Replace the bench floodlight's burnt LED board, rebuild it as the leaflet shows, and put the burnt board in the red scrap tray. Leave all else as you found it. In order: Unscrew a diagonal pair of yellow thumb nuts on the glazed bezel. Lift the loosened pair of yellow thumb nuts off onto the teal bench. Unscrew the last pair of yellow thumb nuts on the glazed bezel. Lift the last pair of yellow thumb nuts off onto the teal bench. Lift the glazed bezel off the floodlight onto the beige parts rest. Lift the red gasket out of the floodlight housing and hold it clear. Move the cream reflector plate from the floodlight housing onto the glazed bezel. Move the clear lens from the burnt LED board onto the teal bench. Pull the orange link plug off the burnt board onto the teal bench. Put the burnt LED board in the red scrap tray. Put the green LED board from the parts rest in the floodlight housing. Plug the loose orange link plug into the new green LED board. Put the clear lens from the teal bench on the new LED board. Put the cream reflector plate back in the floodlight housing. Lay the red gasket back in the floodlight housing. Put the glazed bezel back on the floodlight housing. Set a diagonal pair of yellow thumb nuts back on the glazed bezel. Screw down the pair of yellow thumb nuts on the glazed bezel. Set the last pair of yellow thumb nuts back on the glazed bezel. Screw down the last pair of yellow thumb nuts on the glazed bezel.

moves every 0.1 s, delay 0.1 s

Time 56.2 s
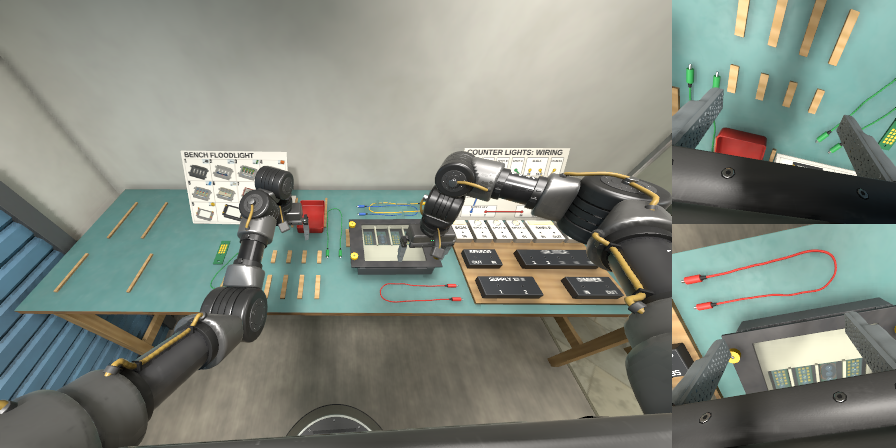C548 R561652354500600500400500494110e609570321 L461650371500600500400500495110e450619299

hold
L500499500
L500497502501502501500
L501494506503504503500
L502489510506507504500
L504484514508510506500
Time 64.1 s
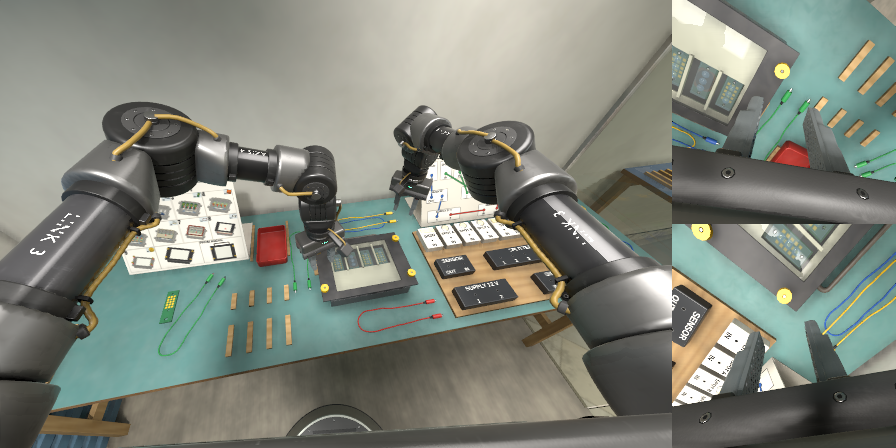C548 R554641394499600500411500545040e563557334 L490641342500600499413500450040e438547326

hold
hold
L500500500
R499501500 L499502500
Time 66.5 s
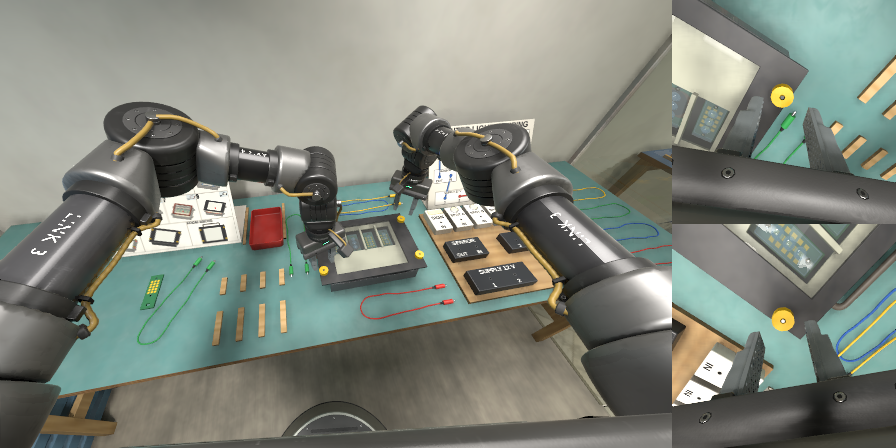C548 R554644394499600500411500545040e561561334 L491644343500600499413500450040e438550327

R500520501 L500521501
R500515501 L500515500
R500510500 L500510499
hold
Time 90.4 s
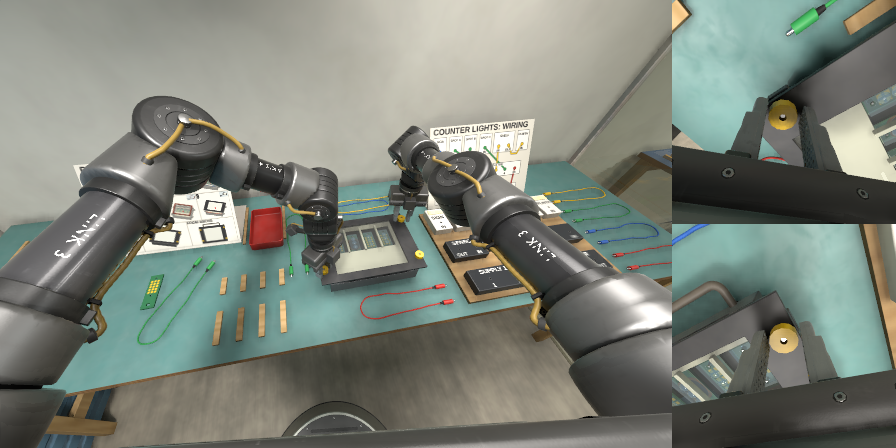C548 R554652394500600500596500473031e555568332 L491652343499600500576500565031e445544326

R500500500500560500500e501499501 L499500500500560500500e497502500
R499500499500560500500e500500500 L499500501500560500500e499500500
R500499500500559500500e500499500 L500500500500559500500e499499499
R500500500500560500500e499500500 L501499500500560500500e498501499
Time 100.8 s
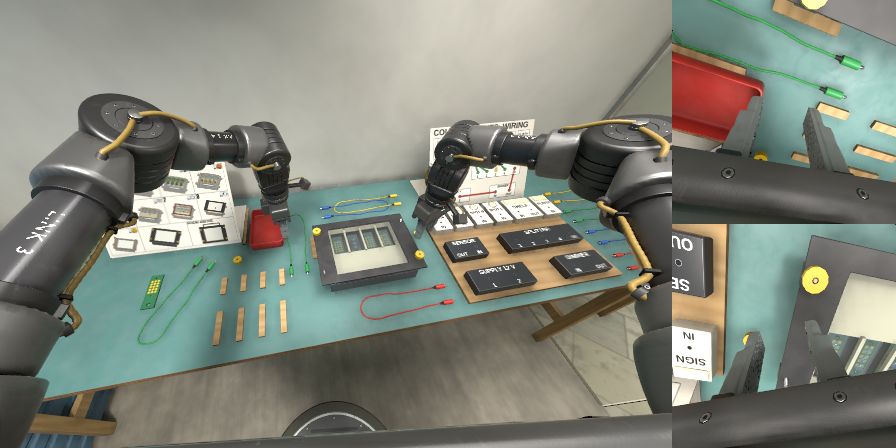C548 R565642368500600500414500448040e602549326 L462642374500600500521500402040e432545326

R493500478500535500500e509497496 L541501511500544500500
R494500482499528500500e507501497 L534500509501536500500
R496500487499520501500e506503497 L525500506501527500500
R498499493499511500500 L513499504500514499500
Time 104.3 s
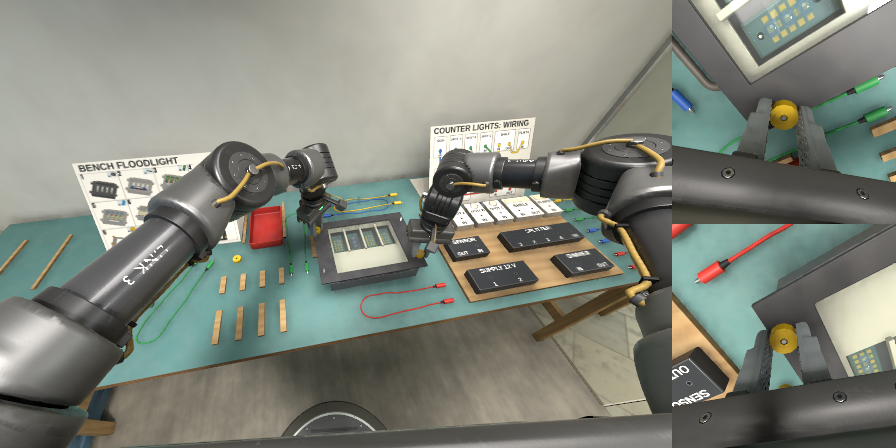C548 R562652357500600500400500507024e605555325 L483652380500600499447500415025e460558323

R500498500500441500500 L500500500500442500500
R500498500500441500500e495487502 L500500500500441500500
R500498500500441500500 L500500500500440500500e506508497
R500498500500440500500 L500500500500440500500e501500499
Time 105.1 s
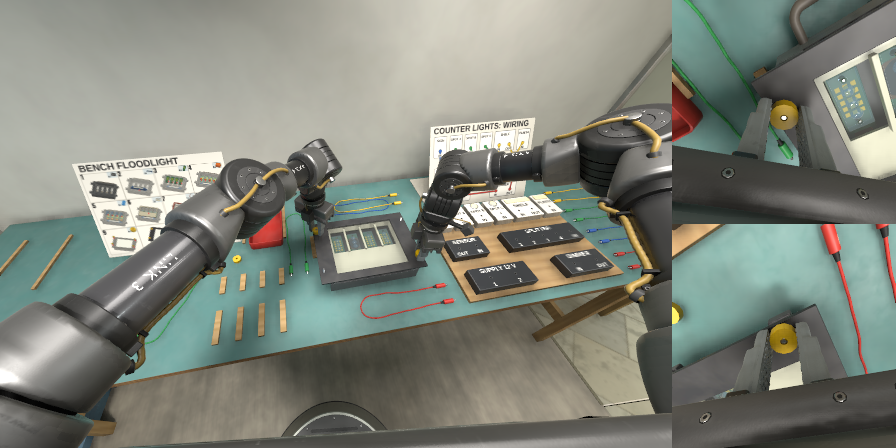C548 R562652357500600499517500402024e601546326 L483652380500600500595500469025e463565322

R500498500500441499500 L500500499500440500500e501500501
R500498500500441500500e501502500 L500500499500441500500e501500501
R500498500500440500500 L500500499500441500500e501500500
R500498500500440500500e502501499 L500500499499440500500e502500499
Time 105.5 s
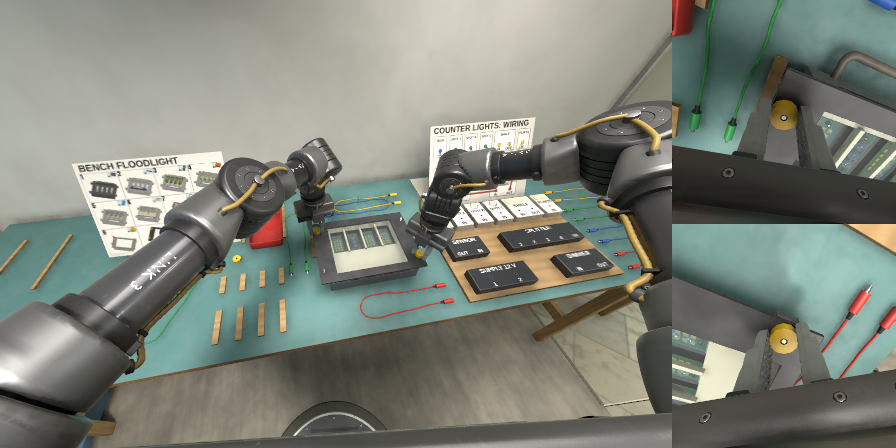C548 R562652357500600499582500442024e601546326 L483651380500600501589500545025e463565322

R500498500501440500500 L500500499500440500500e502501499
R500498500501440500500e502500499 L500500499500440500500e500500500
R500498500500441500500 L500500499500441500500e501500500
R500498500500441500500e501500500 L500500500500440500500e502501499
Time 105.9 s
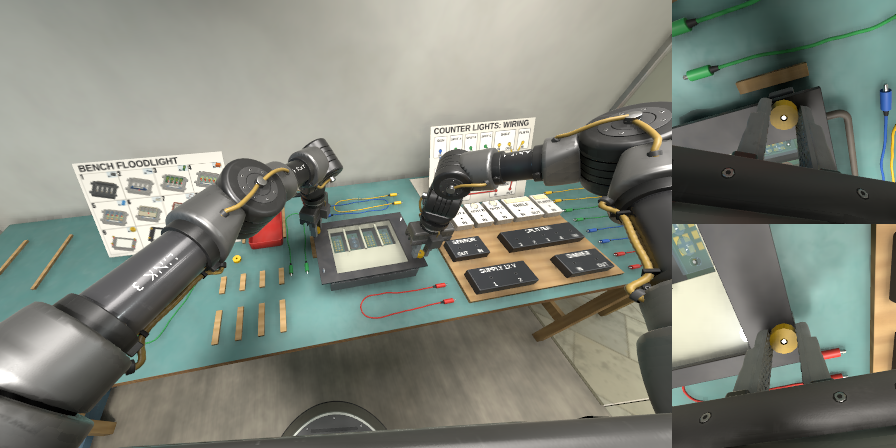C548 R562652357500600500596500528024e601547326 L483651380500600500521500598025e464565321

R500498500500440500500 L500500500500440500500e500499500
R500498500500440500500e501501499 L500500500500440500500e500500499
R500498500500440500500 L500500500500440500500e500500499
R500498500500440500500e501500500 L500500500500441500500e499499501
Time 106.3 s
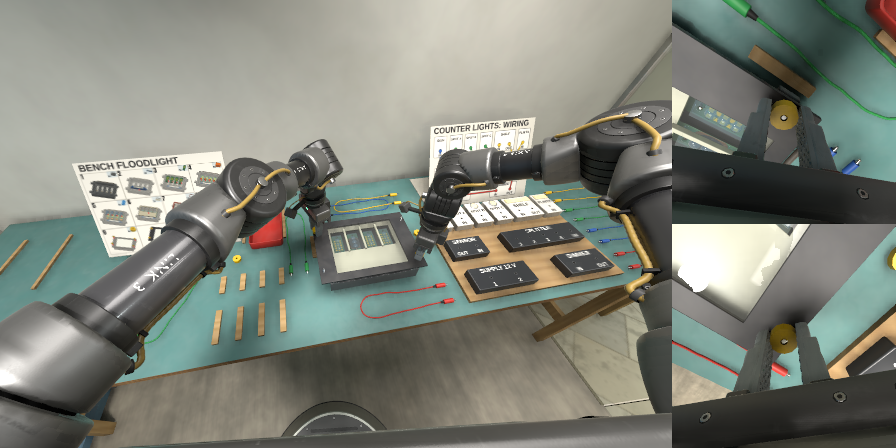C548 R562651357500600500528500596023e601546326 L483651380499600500428500570025e464565321

R500498500500440500500 L500500500500441500500e499500499
R500498500500444500515 L500500500500444500515e502503498
R500498500500465500508 L500500500500465500506
R500498500500487500500 L500500500500487500500
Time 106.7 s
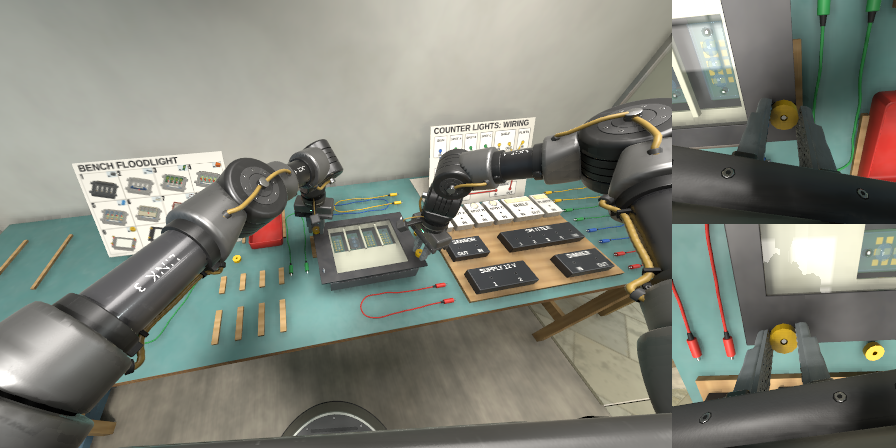C548 R562651357500600500454500589023e600545327 L483651380500600499400500502025e464565321

hold
R500500499500504500500 L500499500501504500500
R500501500500525500500 L499500500501525500500
R500501500500548500500 L499500500500547500500
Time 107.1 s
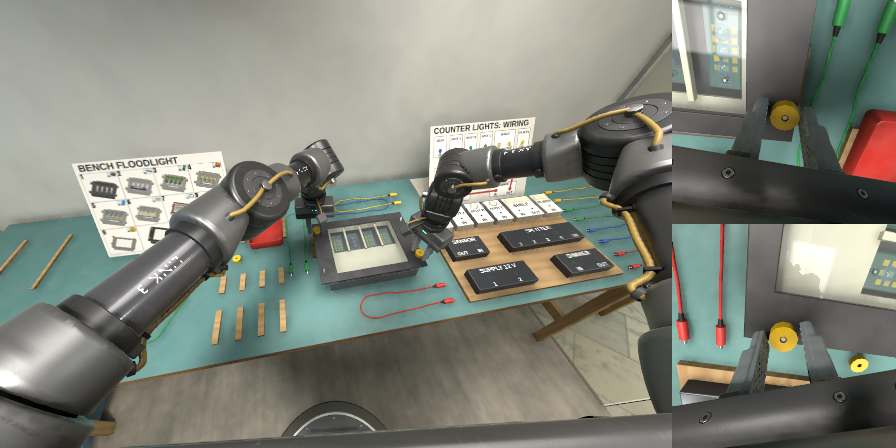C548 R561651357500600500450500586031e600545327 L483651380500600500400500497031e463564322

R500500500500558500500 L500499500500558500500
R501500500500559500500 L500499499500559500500
R501500499500559500500 L500500499500559500500e496495501
R500500499500560500500 L499500500500560500500e500501501
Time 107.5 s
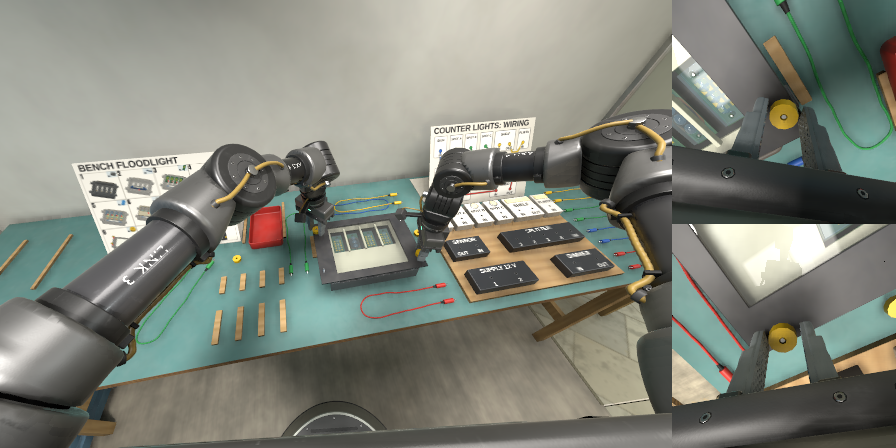C548 R562651357500600500532500595031e604550325 L483651380499600500432499573031e460559323

R500500500500560500500 L500500500499560500500e503502499
R499500500500559500500 L500499501500559500500e501500500
R499500500500559500500 L500500500500559500500e499499500
R500500500500560500500 L499500499500559500500e499501500
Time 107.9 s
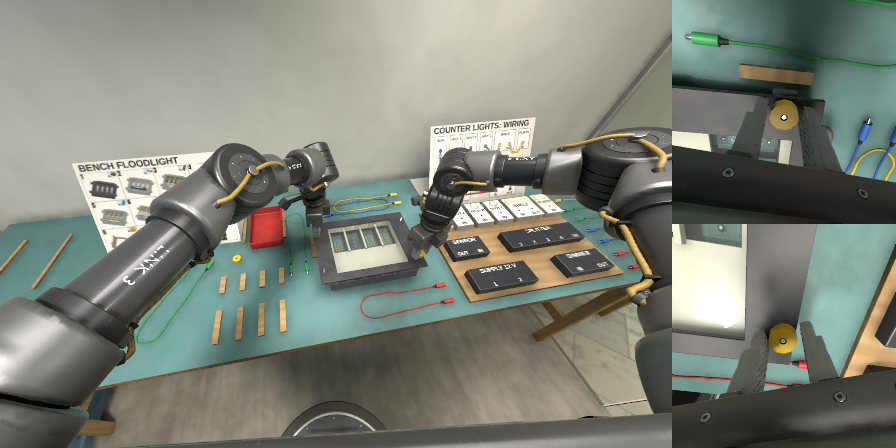C548 R561651357500600500594500534031e605555325 L483651380500600500515500599031e460559323

R500500500500559500500 L500500499500559500500e500500500
R500500499500560500500 L500500500500560500500e499498499
R500500500500560500500e500502500 L500500500500560500500e500500500
R500500500500559500500 L500499500500559500500e500500500
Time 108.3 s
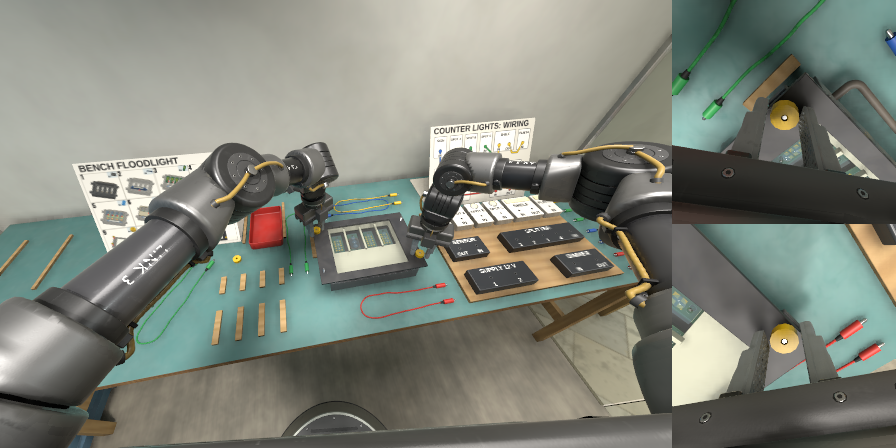C548 R562651357500600500585500448031e606558324 L483652380500600500586500550031e460559323

R499499500500560500500e499499501 L500499500500560500500e500500499
R500500499499559500500e499498501 L500500500500559500500e500500499
R499499500500560500500 L500500500500560500500e500501499
R500500500500560500500e500500500 L500500500500560499500e498500500
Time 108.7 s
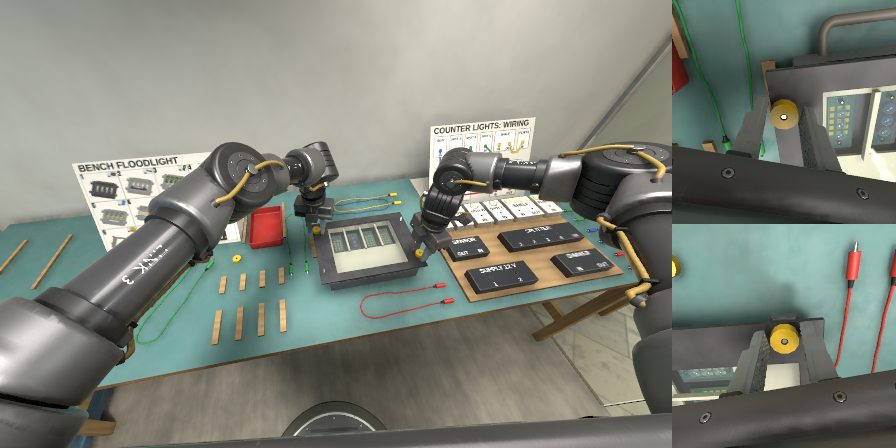C548 R562651357500600500512500401031e606558324 L483651380500600500593500464031e460559323

R500500499500559500500 L500500500500559499500e498500500
R499499500500560500500e499498500 L500500499500560500500e499499499
R500500500500560500500e499498500 L500500499500560500500e500500499
R500500500500560500500 L500500500500560500500e501501499
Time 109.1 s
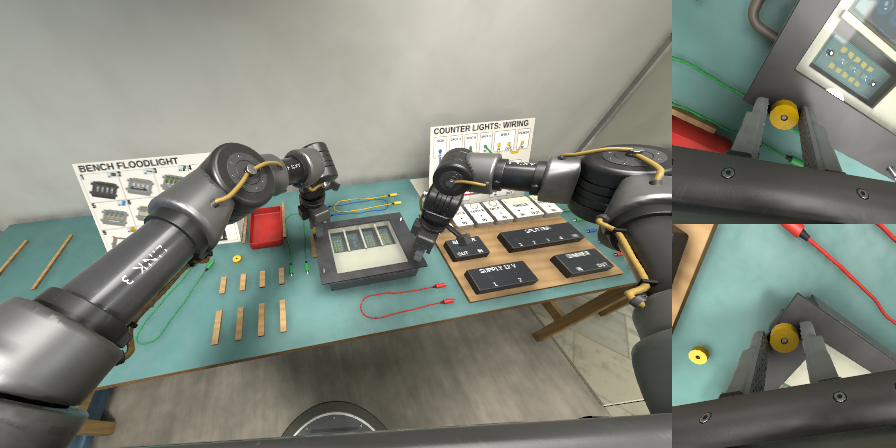C548 R562651357500600500430500428031e606558324 L483652380500600500530500405031e460559323

R500500499500560500500e500500500 L500500500500560500500e501499500
R500500500500556500488 L500500500500556500488
R500499500500535500500 L500499500500535500500
R500500499500512500500 L499499499500512500500
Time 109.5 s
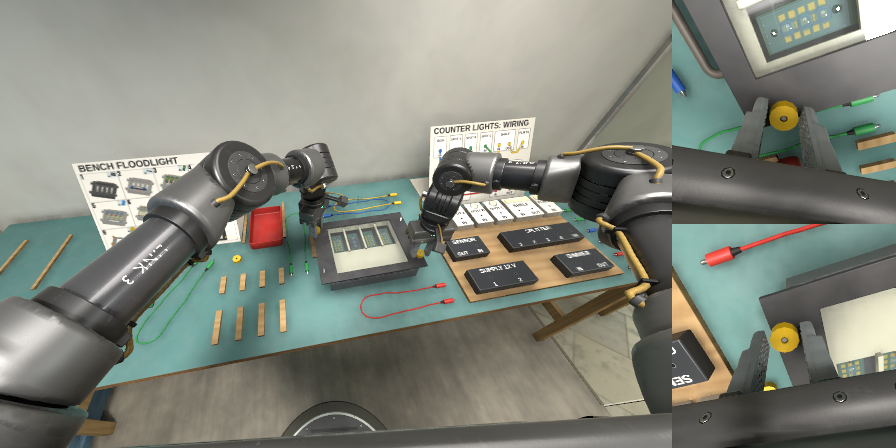C548 R562651357500600500400500497031e606559324 L483652380500600500455500410031e460558323

hold
R500500499500496500500 L500499500500495500500
R500500499500475500494e499493501 L500499500500474500500e503510498
R500500499500452500500 L500499500500453500500
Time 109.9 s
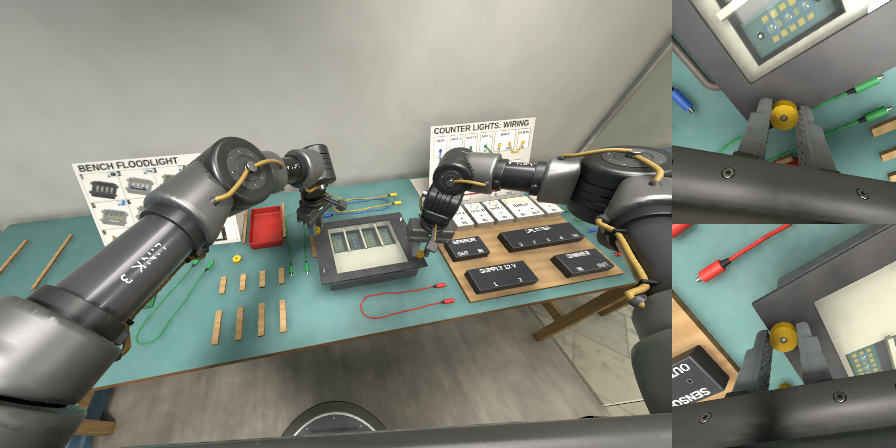C548 R562651357500600500400500501025e606558324 L483651380500600500453500412024e460558323

R500500499500442500500 L500499500500443500500
R500500499500441500500e497490502 L500499500500441500500
R501500499500440500500 L500499500500440500500e507509497
R501500500500440500500 L500500500500440500500e502504498
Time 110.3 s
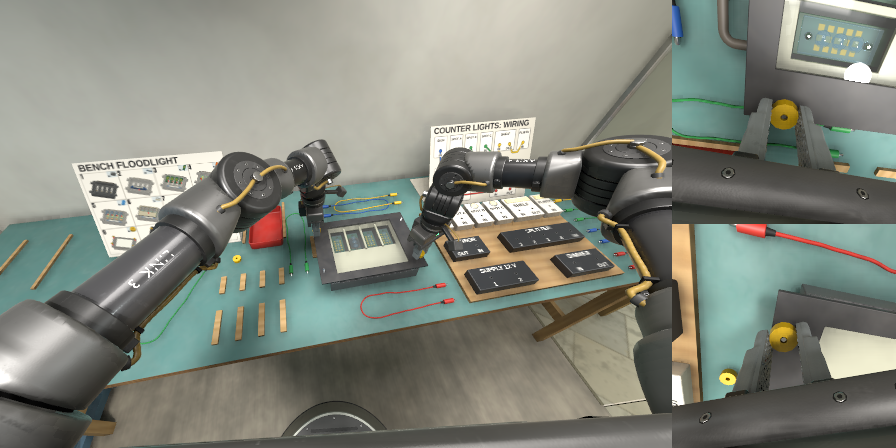C548 R562651357500600500426500433024e605555325 L483651380500600499524499403023e463563322

R501500500500440500500 L500500500500440500500e501502499
R501500500500440499500 L500500500500440501500e500499500
R501500500500440499500 L500500500500440501500e498497501
R501499500500440499500 L500499500500440500500e500500500
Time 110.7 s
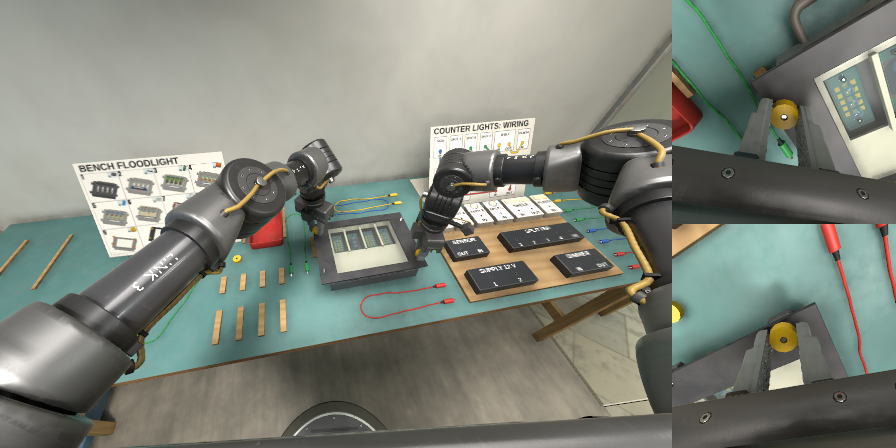C548 R561651357500600500517500401024e603549326 L483651380500600500595500468023e463564322

R501499500500440500500 L500499500500440500500e502502499
R501499501500441500500e497495501 L500499500500441500500e501501500
R501499501500440500500 L500499500500440500500e500500500
R501499501501441500500e500501500 L500499500500441500500e499499500
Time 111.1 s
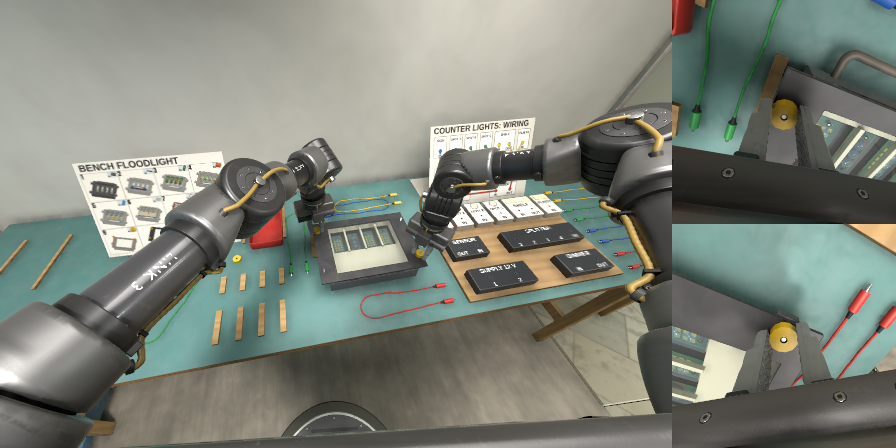C548 R562651357500600499588500452024e601546326 L483651380500600500584500554023e464565322

R501499501501441500500 L500499500500440500500e500499500
R500499501501440500500e501502500 L500499500500440500500e501500500
R500499501501440500500 L500499500499440500500e502500498
R500499501500441500500e501501500 L500499500499441500500e501498500
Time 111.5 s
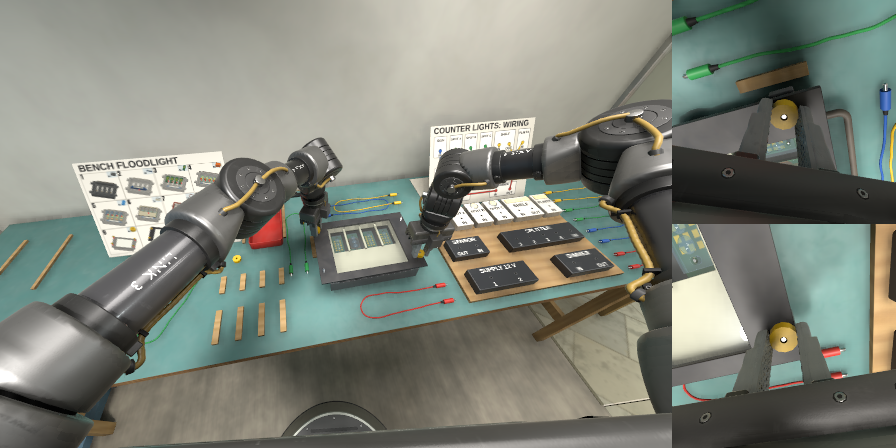C548 R562651357500600500593500538024e601546326 L483651380500600500510500599023e464565322

R500499501500440500500 L500499500500440500500e500499500
R500499501500440500500e501501500 L500499499500440500500e501501500
R499499501500440500500 L500499499500441500500e500500500
R499499501500440500500e501501500 L500499499500440500500e499499500
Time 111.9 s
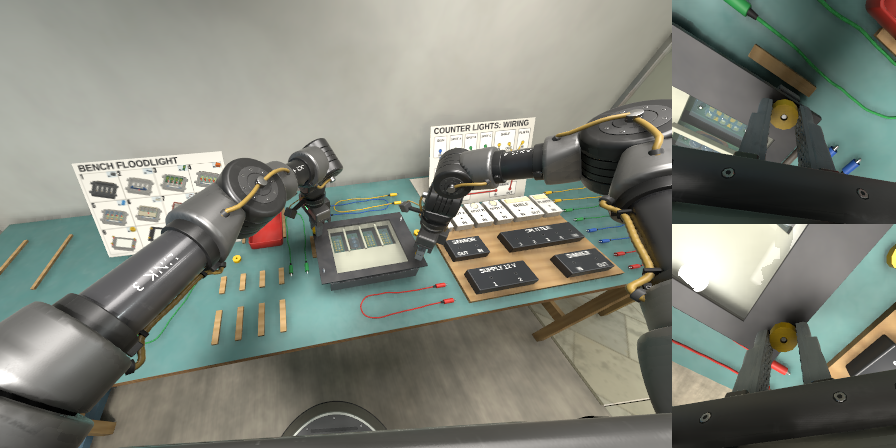C548 R562651357500600500539500592024e601546326 L483651380500600500437500578023e464565321

R499499500500440500500 L500499499500440500500e501500500
R499499500500444501514 L500499499500444500515e502501499
R499499500500465501507 L500499499500465500508e502501499
R500500500500487500500 L500500500500487500500
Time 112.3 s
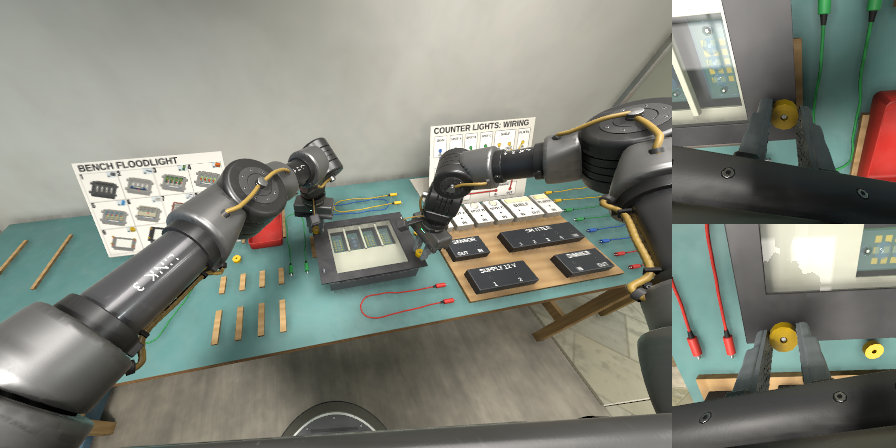C548 R562651357500600500454500589030e601544326 L483651380500600500400500502027e464565321

hold
R500500500 L500500500
hold
hold
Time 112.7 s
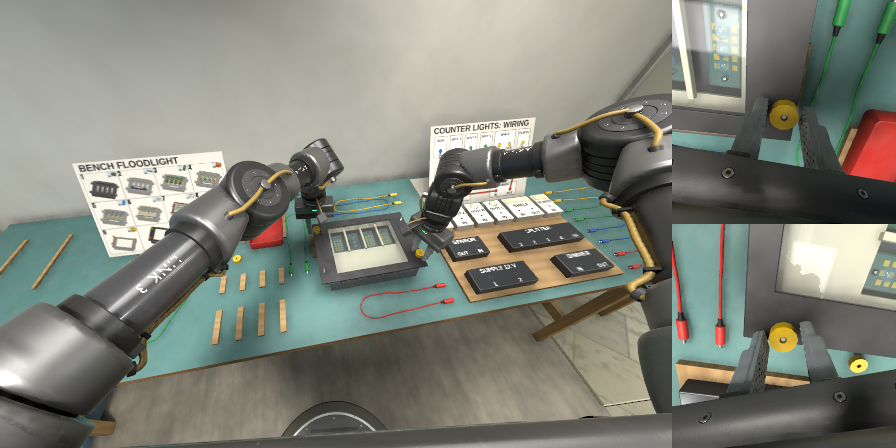C548 R562651357500600500444500583031e600544326 L483651380500600500400500490031e465565321

hold
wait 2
R500501499
hold
hold
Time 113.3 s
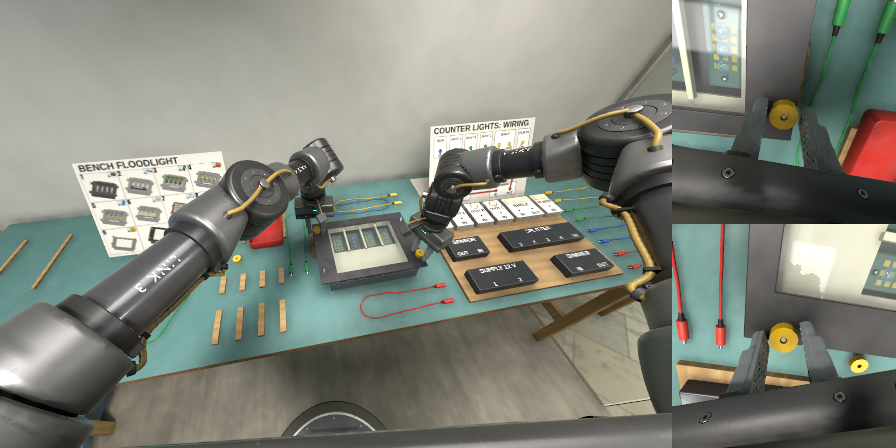C548 R562651357500600500444500583031e600544327 L483651380500600500400500490031e465565321

hold
R500500500500525500500 L500500500500525500500
R500500500500550500500 L500500500500550500500
R500500500500559500500 L500499500500559500500
R500499500500559500500 L500500499500559500500
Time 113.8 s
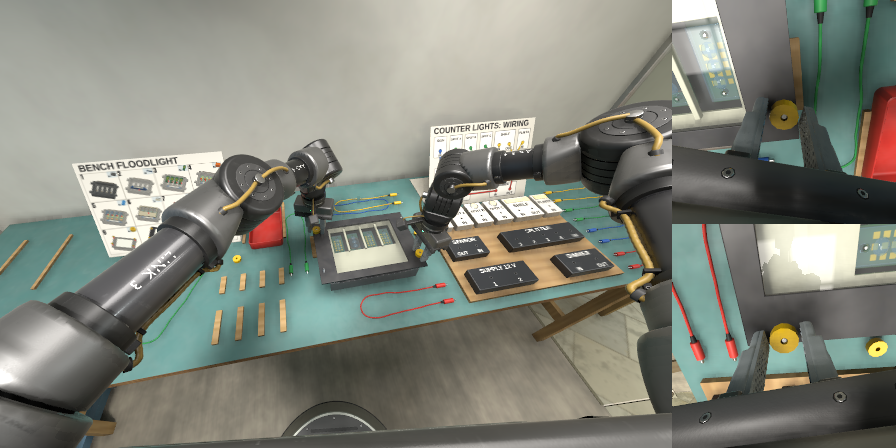C548 R562651357500600500478500597031e601546326 L483651380500600500404500527031e462562322

R500499500500559500500 L500500500500559500500e497493502
R500500499500560500500 L499499500500560500500e500501501
R500500500500560500500 L500500500500559500500e500502500
R500500500500559500500 L500500500500559500500e499499500
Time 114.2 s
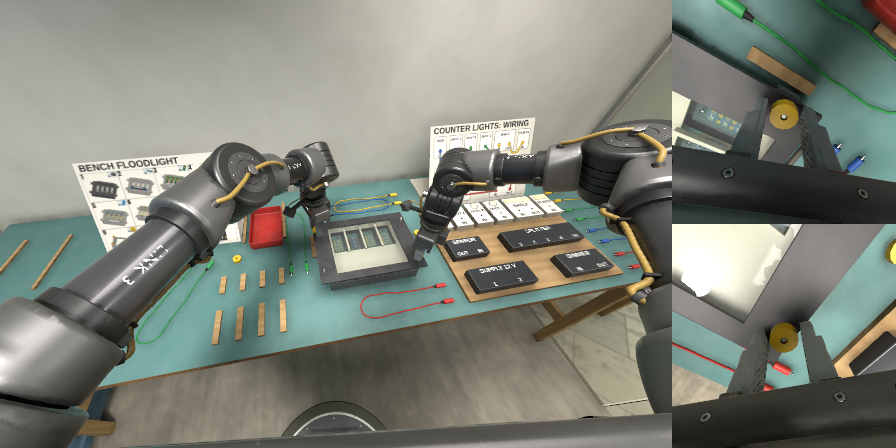C548 R562651357500600500570500571031e605553325 L483651380500600500471500596031e460559323

R500500500500560500500 L500500500500560500500e500500500
R500500500500560500500 L500500500500560500500e500500500
R500500500500560499500 L500500499500560500500e499500500
R500500500500560499500 L500499500500560500500e499499499
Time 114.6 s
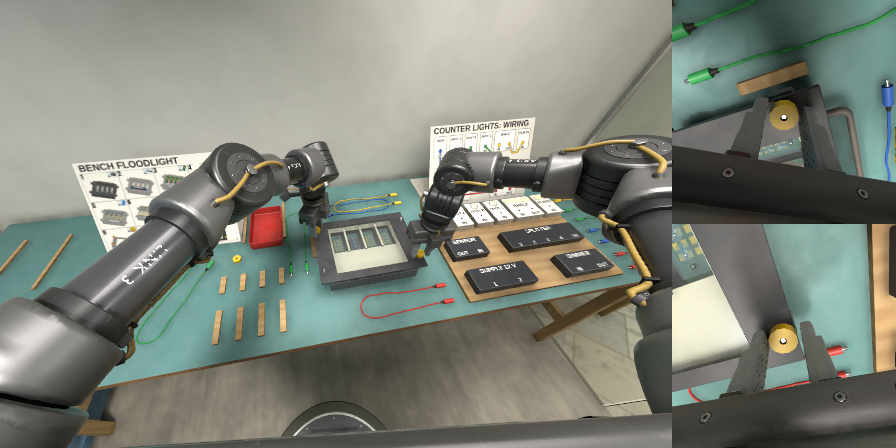C548 R562651357500600500599500490031e606557324 L483651380500600500556500583031e460559323

R499500500500559500500e500501500 L499500500500559500500e500500501
R499500499500560500500e500499500 L500500500500560500500e501500500
R499499500500559500500 L500500500500559500500e500500499
R500500499500560500500e500500500 L500500499500560500500e499500499
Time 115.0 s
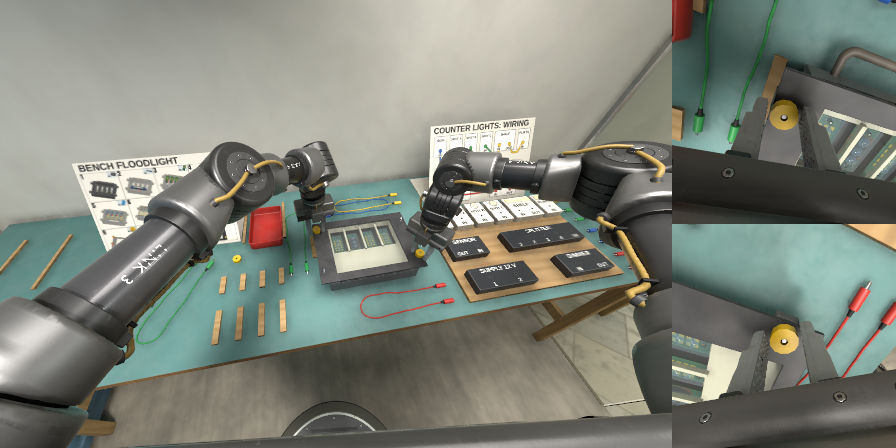C548 R562651357500600500554500416031e606559324 L483651380500600500600500508031e460559323

R501500500500559500500 L500500500500559500500e499499499
R500499500500560500500e499497500 L500499500500560500500e500499500
R500500499500560500500e499499499 L500500500500560500500e500501499
R499500500500559500500e500501500 L500500500500559499500e499501500
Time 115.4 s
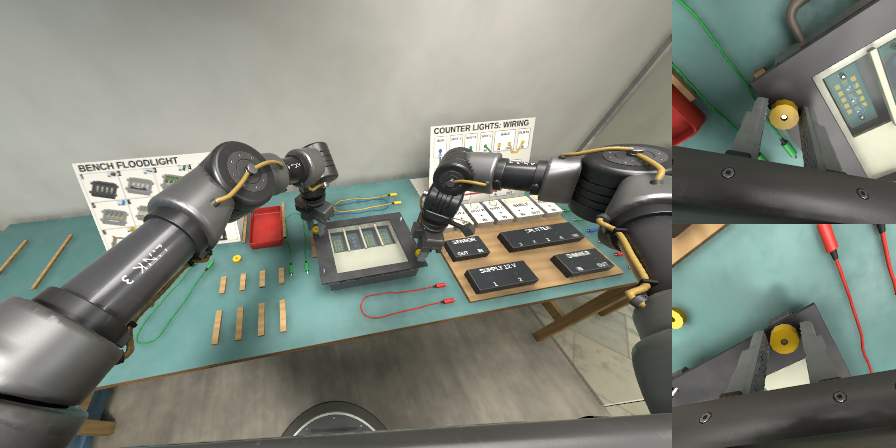C548 R562651357500600500468500405031e606558324 L483651380500600500569500427031e460559323

R500501500500560500500e500500500 L500500499500560499500e498500501
R500500500500560500500 L500500500500560500500e500499499
R499499500500560500500e500499500 L500500500500560500500e502500500
R500500500500556500488e500499500 L500499500500556500488
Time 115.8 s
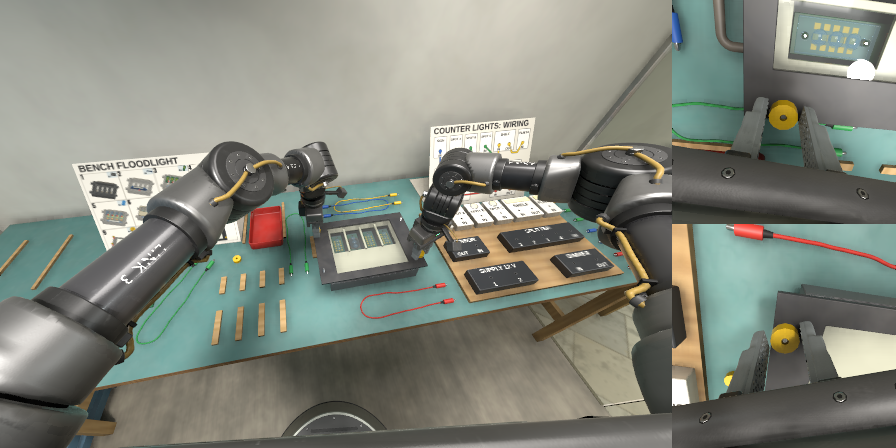C548 R562651357500600500406500465031e606559324 L483651380500600500486500401031e460559323

R500499500500535500500 L499499500500535500500
R500500499500512500500 L499500499500512500500
hold
R500499500500496500500 L500499500500496500500
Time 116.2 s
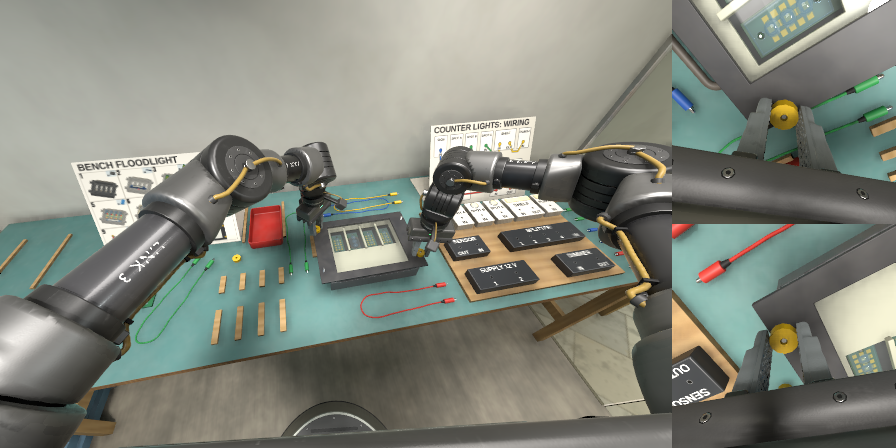C548 R562651357500600500400500508025e606558324 L483651380500600500446500416025e459556323

R500499500500475500494 L500499500500475500494
R500499500500452500500e498490501 L500499500500452500500e505513497
R500499500500442500500 L500499500500442500500
R500499500500440500500 L500499500500440500500
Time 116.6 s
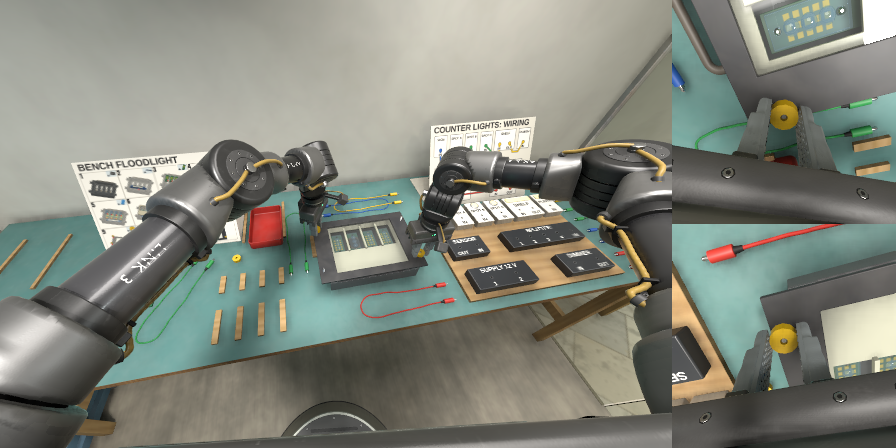C548 R562651357500600500408500461025e606556325 L483651380500600500490500400024e461561323

R500499500500440500500e497488502 L500499500500440500500e509511496
R500499500500440500500 L500499500500440500500e504505498
R500499500500440500500 L500499500500440500500e501501499
R500499500500440500500 L500499500500440500500e501500500
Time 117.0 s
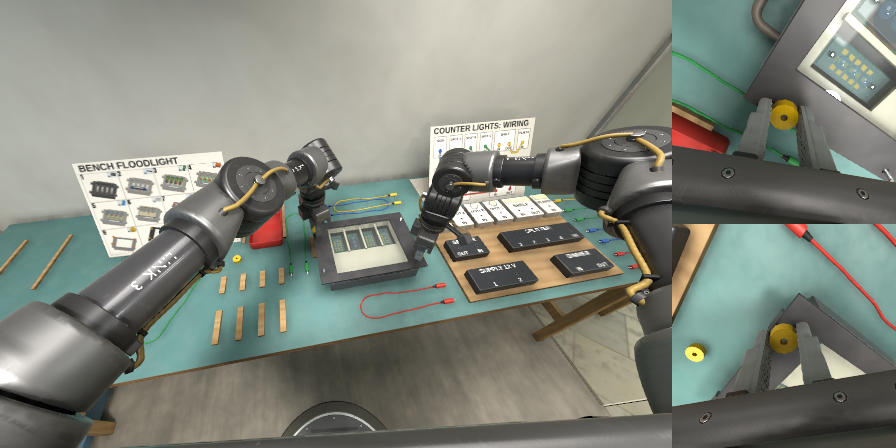C548 R561651357500600500462500407025e604552325 L483651380500600500564500423024e463564322

R500499500500440500500 L500499500500441500500e499499500
R500499500500440500500 L500499500500440500500e499499501
R500499500500441500500 L500499500500440500500e501500500
R500499500500440500500e498495501 L500499500500440500500e500499500
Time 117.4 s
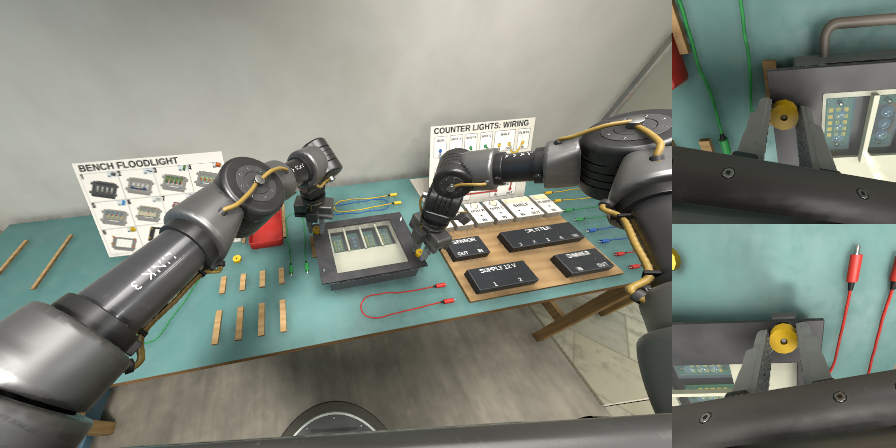C548 R562651357500600500549500413025e602547326 L483651380500600500600500501024e463564322

R500499500500440500500 L500499500500440500500e500499500
R500499500500441500500e500500500 L500499500500441500500e501500500
R500499500500441500500 L500499500500441500500e501499500
R500499500500441500500e501501500 L500499500500441500500e500499500
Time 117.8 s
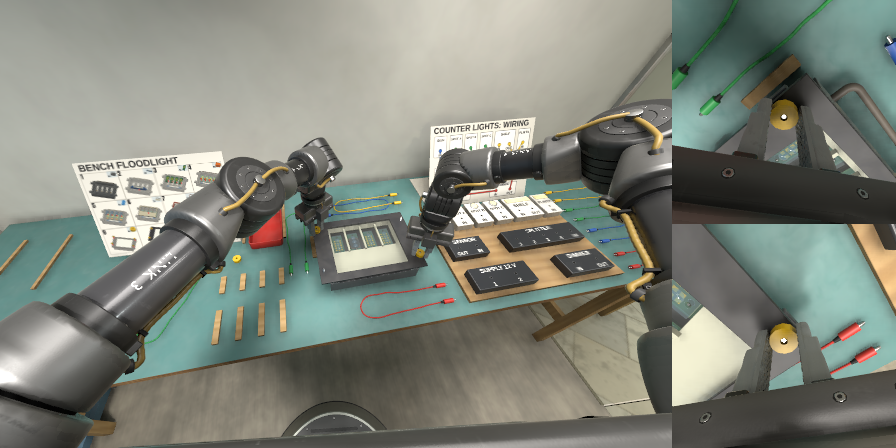C548 R562651357500600500600500494025e601545326 L483651380500600500552500585024e464564322

R500499500500440500500 L500499500500440500500e501499500
R500499500500440500500e502502499 L500499500500440500500e500499500
R500499500500440500500e503503499 L500499500500440500500e501499500
R500499500500440500500e502501499 L500499500500440500500e501500499
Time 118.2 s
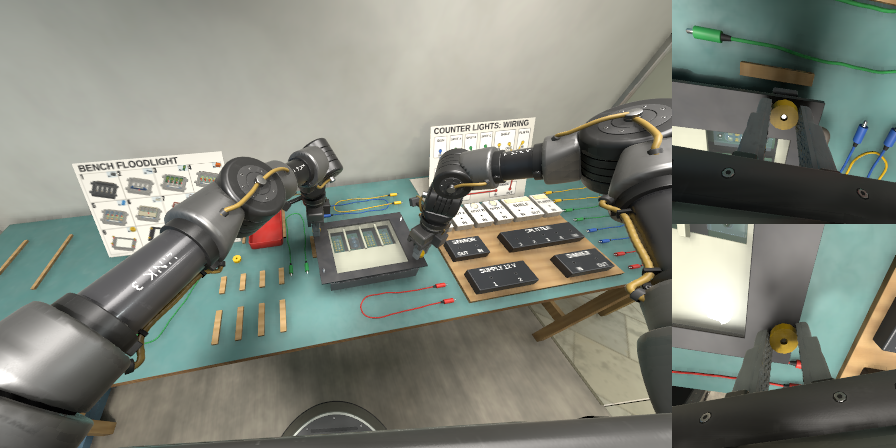C548 R562651357500600500567500574025e601546326 L483651380499600500466500594024e464564322

R500499500500440500500e501499500 L500499500500440500500e501500499
R500499500500440500500e501499500 L500499500500440500500e500499500
R500499500500440500500 L500499500500440500500e500500499
R500499500500444500515 L500499500500444500514e501501499
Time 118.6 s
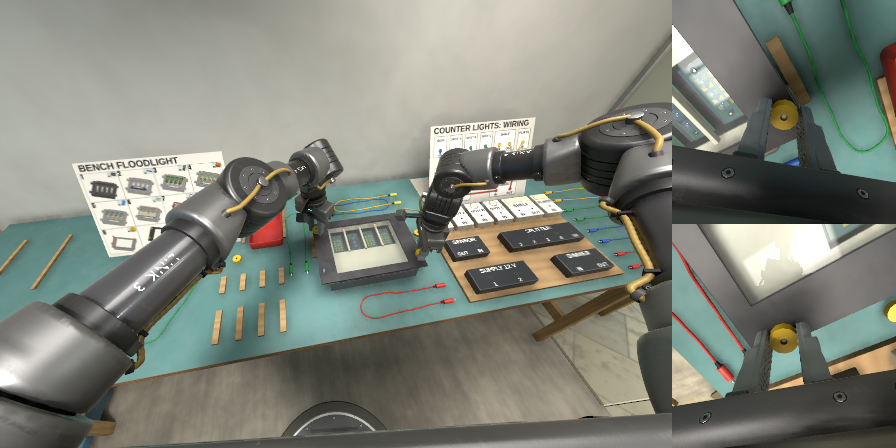C548 R562651357500600500495500600025e601546326 L483651380499600500409500542024e464564321

R500499500500465500506 L500499500500465500506
R500499500500488500500 L500499499500488500500
L500500499
hold
